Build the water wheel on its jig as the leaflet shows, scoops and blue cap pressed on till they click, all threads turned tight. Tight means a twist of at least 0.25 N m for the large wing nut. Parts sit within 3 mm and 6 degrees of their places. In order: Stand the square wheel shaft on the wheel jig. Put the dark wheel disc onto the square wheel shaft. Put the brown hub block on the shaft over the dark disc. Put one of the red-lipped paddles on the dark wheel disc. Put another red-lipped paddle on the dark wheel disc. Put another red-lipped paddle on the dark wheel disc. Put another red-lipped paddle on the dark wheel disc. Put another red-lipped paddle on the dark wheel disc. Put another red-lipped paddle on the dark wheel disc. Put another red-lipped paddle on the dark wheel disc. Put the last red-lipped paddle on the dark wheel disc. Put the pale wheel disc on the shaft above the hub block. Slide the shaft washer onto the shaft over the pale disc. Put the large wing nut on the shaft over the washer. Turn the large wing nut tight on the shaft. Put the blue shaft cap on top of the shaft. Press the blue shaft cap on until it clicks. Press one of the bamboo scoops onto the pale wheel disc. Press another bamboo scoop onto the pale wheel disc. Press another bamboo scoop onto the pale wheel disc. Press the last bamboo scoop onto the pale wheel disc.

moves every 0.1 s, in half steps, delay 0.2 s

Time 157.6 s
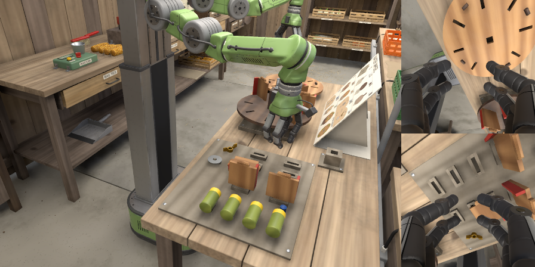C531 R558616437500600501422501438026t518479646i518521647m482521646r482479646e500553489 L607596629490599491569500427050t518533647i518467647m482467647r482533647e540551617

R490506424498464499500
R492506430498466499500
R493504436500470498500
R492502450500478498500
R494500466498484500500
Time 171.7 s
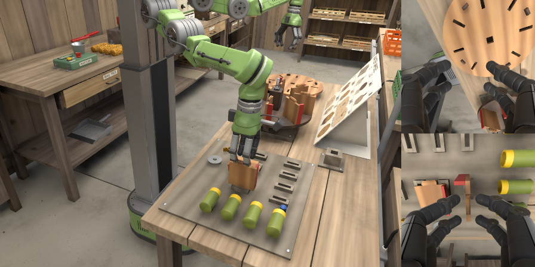C531 R530623423500600500456501410014t518485645i518514645m482514645r482486645e487555487 L607596629490599491569500427050t518533647i518467647m482467647r482533647e540551617

R498534500t500501500i500499500m500499500r500501500
R498520500t500495502i500506503m500507503r500493503
Rt500493503i500509504m500508504r500492504
Rt500497502i500505502m500505502r500495502
Rt500502500i500498500m500498500r500502500
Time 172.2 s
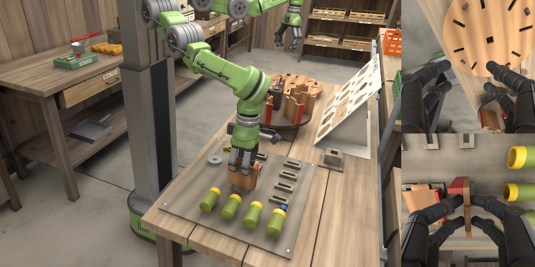C531 R530632423500600500456500410013t518485646i518514646m482514646r482486646e487558487 L607596629490599491569500427050t518533647i518467647m482467647r482533647e540551617

Rt500506500i500494500m500494500r500506500
Rt500506500
Rt500505500i500494500m500494500r500506500
Rt500506500i500494500m500494500r500506500
Rt500501499i500499499m500497499r500506499
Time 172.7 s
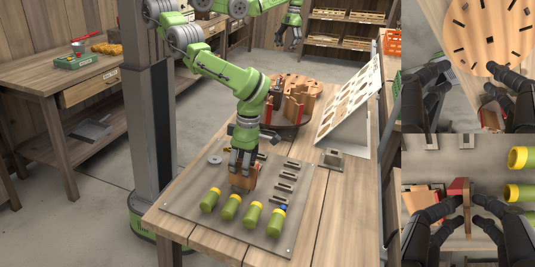C531 R530632423500600500456500410008t518489647i518512647m482512647r482488647e487558487 L607596629490599491569500427050t518533647i518467647m482467647r482533647e540551617

Rt500513494i500481491m500482491r500518491
Rt500524485i500465477m500465477r500534477
Rt500532478i500455465m500455465r500544465
Ri500456466
Rt500530480r500542467
